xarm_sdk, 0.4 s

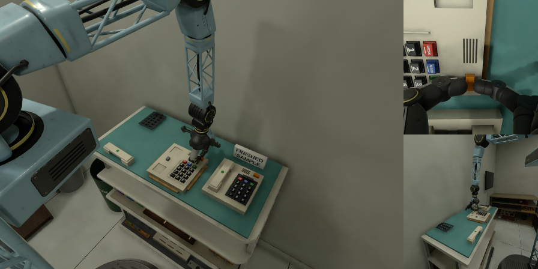R 620 -191 49, 3 0 -100, 98 -21 3, 7, tips 0 -17 158, 30 113 166, 0 13 160, -30 113 167. Base. Camera -98 -452 896, 69 25 -68, 37 -93 3
arm.set_servo_cartesian([620.2, -190.9, 48.6, 178.5, -0.6, 77.8])
arm.set_gripper_position(38)
arm.move_thumb(0.0, -17.0, 157.6)
arm.move_index(30.3, 113.5, 165.8)
arm.move_middle(0.0, 13.1, 160.3)
arm.move_ring(-30.3, 113.2, 166.6)
base.move(0.0, 0.0, 0.0)

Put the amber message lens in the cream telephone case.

arm.set_servo_cartesian([620.3, -191.0, 48.7, 178.4, -0.6, 77.8])
arm.set_gripper_position(47)
arm.move_thumb(0.0, -17.9, 157.6)
arm.move_index(30.3, 113.4, 165.9)
arm.move_middle(0.0, 14.1, 159.4)
arm.move_ring(-30.3, 112.5, 166.4)
